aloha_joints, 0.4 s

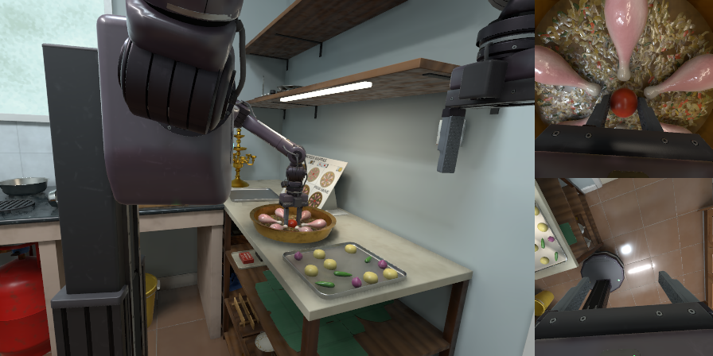R joints -13 139 28 113 -73 46 139, 422 -291 373, 0 0 -100, 0 -100 0, 110. L joints 99 75 -129 91 -60 2 26, 412 469 30, 0 0 -100, 98 18 -1, 44. Torso joints 777. Base. Camera 120 -542 410, 17 97 -19, 99 -16 5
[1.728, 1.305, -2.252, 1.588, -1.040, 0.037, 0.454, 0.40, -0.233, 2.434, 0.486, 1.975, -1.269, 0.797, 2.427, 1.00, 0.777, 0.000, 0.000, 0.000]

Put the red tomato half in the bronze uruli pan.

[1.727, 1.304, -2.252, 1.587, -1.039, 0.037, 0.454, 0.50, -0.233, 2.434, 0.486, 1.974, -1.268, 0.797, 2.427, 1.00, 0.777, 0.000, 0.000, 0.000]
